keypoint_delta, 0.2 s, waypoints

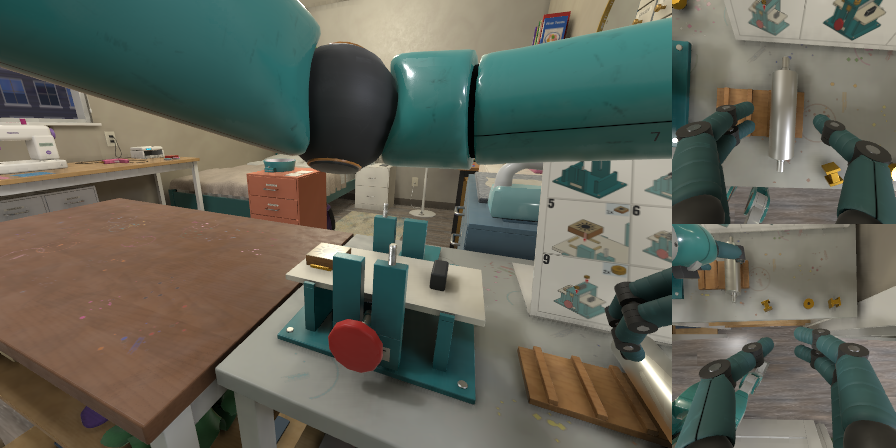R 365 50 -25, 16 91 38, 92 -1 -39, 22, tips 0 -20 146, 12 19 146, -12 19 147. L 314 185 202, 18 91 38, 92 -1 -40, 65, tips 0 42 145, 12 -41 147, -12 -41 147. Base. Head 46 19. Camera 268, 0 32 95, 100 0 0

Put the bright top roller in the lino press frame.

R500500500496500502504500498t500501499i500500500m500500500 L500501500496500502504500498t500496500i500504500m500504500 B500500500 E499500
